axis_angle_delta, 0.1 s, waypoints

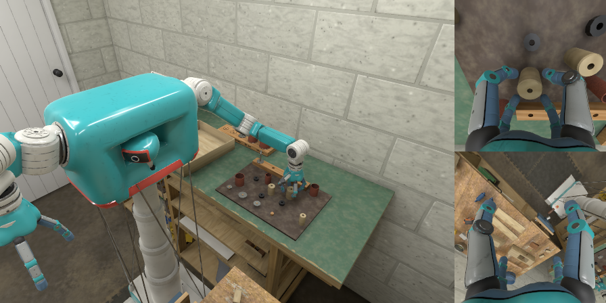R 298 -379 454, 1 -9 -100, 2 100 -9, 126, tips 0 -73 123, 72 0 123, 0 72 123, -72 0 123. L 378 499 53, 0 0 -100, -71 -70 0, 55, tips 0 34 123, 34 0 123, 0 -35 123, -34 0 123. Base. Camera 775 -360 901, -55 61 -58, 75 66 -1

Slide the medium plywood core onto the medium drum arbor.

right position: -0.1 0.0 0.0; rotation: 0.80 0.59 0.14 0.6
left position: 0.0 0.0 0.1; rotation: 0.22 0.06 -0.97 0.6; gripper: 5.3; thumb: 0.0 -0.3 -0.1; index: -0.2 0.0 0.0; middle: 0.0 0.2 0.0; ring: 0.2 0.0 0.0
base: 0.1 0.0 0.0
